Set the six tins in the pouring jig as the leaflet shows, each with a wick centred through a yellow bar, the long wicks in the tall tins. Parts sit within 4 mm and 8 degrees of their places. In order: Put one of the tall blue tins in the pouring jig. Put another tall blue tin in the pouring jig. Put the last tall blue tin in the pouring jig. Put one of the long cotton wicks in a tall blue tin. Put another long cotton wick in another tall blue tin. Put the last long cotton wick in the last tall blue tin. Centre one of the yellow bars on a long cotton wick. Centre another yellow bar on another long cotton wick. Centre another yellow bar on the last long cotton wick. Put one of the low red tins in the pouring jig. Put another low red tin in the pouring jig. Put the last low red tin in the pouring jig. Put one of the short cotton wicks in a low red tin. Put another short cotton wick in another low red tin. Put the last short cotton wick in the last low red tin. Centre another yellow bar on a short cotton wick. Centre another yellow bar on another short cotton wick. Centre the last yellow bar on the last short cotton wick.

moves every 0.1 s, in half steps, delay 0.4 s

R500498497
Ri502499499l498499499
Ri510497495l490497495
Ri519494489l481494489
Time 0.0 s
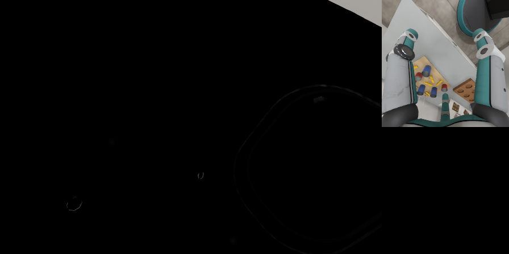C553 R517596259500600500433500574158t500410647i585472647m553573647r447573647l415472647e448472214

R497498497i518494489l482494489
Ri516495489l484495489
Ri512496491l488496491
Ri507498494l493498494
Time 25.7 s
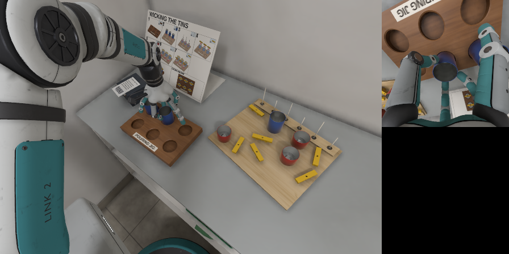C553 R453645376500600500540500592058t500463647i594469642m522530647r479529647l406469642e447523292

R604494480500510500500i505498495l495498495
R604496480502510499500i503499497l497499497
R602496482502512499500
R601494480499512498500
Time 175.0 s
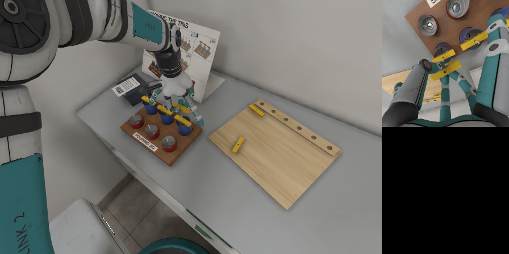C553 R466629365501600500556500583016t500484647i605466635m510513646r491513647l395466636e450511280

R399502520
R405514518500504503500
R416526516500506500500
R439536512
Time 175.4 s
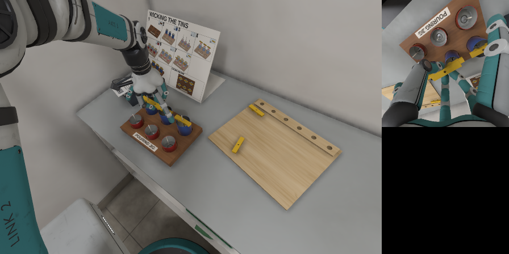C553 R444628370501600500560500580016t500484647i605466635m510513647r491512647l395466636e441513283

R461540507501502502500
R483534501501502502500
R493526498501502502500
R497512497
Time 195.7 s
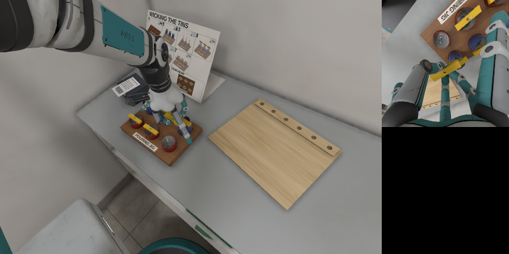C553 R462628347502600504566496575017t500484647i608465634m510513646r490513647l396466636e449501266

R499522496501498502500
R500508497
hold
R500498497
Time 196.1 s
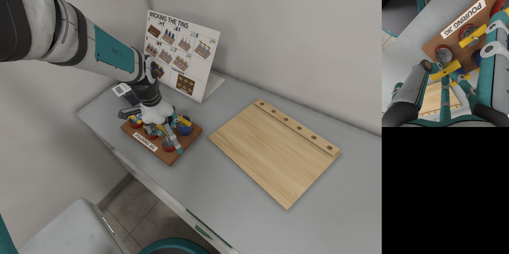C553 R457638345502600504564496576017t500484647i608465634m510513646r490513647l396466636e448504270

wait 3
R497516497500498500500
R496534495
R496542495500498500500
R498538494
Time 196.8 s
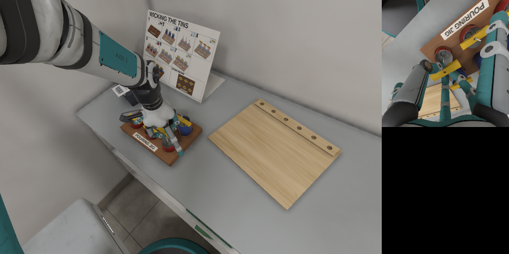C553 R457639345501600504564496577017t500484647i608465634m510513646r490513647l396466636e448504271

R498532494
R499526496
R500516497
R502506499
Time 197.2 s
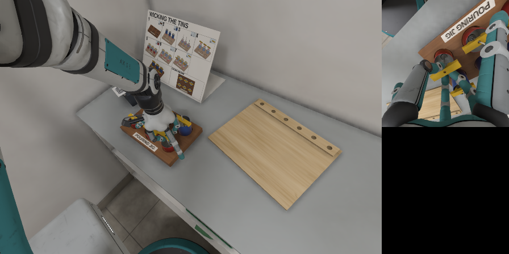C553 R457647345501600504563497578017t500484647i608465634m510513646r490513647l396466636e448507276

R500500497
hold
hold
hold
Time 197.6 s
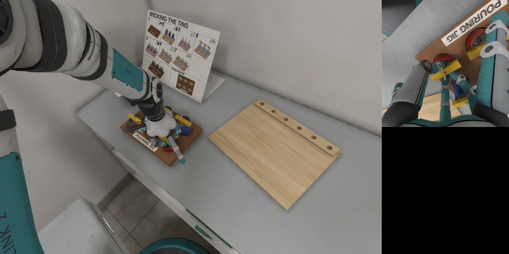C553 R457652344501600504563497578017t500484647i608465634m510513646r490513647l396466636e449509278

Rt500502499m500499500r500499500
R500496497t500501500m500499500r500499500
Rt500499500m500501500r500501500
R500498497t500499500m501501500r499501500
Rt500499500
R500492497t500498500m501501500r499501500
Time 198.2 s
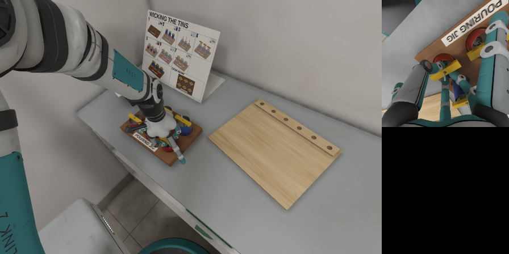C553 R457652344501600504563496578017t500484647i608465634m510514647r490514647l396466636e448509278

R500472497m501502500r499501500
R500450494t500498500i501500499m501501500l498499498
R507434481t500499499i503499497l495498496
R515428461i504499497l494498496
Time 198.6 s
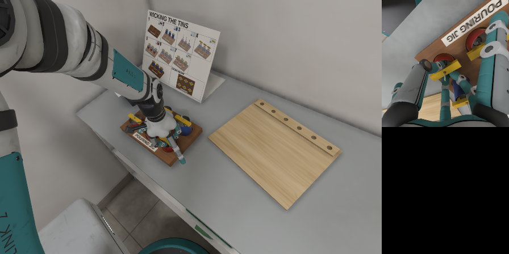C553 R457652344501600504563496578020t500483648i608465634m510515647r489515647l396466636e448509278

R522434437497500500500l494499496
R528442419l496499497
R533448412497500500500i503499497
R533452409496500501500
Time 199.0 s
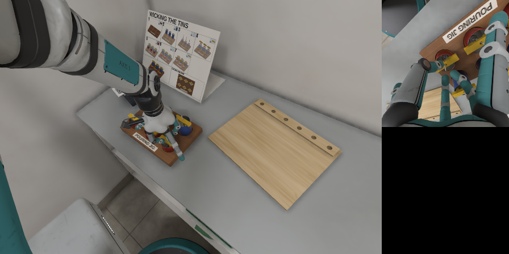C553 R458641342501600504563496578022t500481647i608465634m511516647r489515647l393465633e448502268

R530456415
R528458421
R524464432497500500500
R519472445
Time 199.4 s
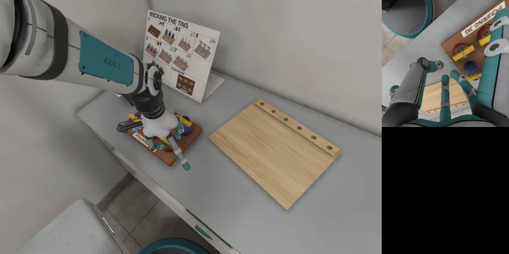C553 R464629325501600503563497578023t500481647i612464630m511516647r489515647l388463630e448494249

R515480461497500500500
R511486473
R506492485
hold
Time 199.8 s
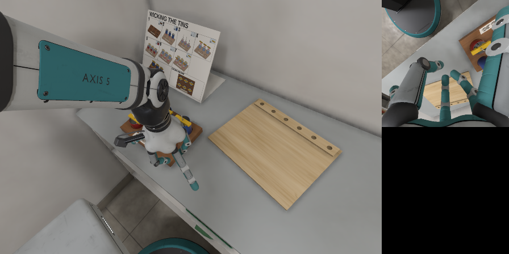C553 R470620309500600502563499578023t500481647i613463629m511516647r489515647l388463630e445491233

hold
hold
R503498497
hold
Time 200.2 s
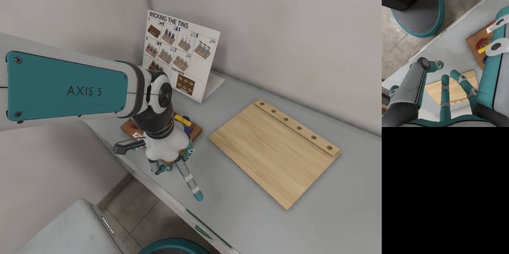C553 R471618304500600501563499578023t500481647i613463629m511516647r489515647l388463630e444491230

hold
hold
hold
hold
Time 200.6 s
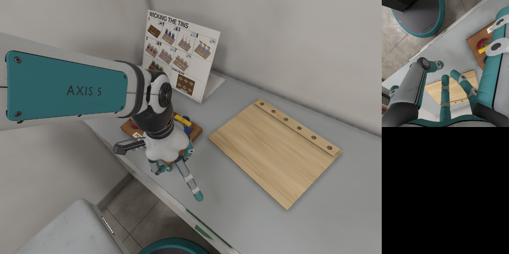C553 R472618304500600500563499578023t500481647i613463629m511516647r489515647l388463630e444491230

hold
hold
hold
hold
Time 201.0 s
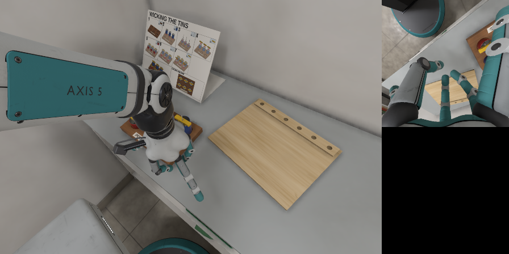C553 R472618304500600500563499578023t500481647i613463629m511516647r489515647l388463630e444491230

hold
hold
hold
hold
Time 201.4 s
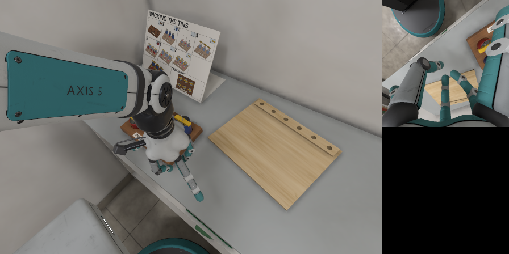C553 R472618304500600500563499578023t500481647i613463629m511516647r489515647l388463630e444491230

done
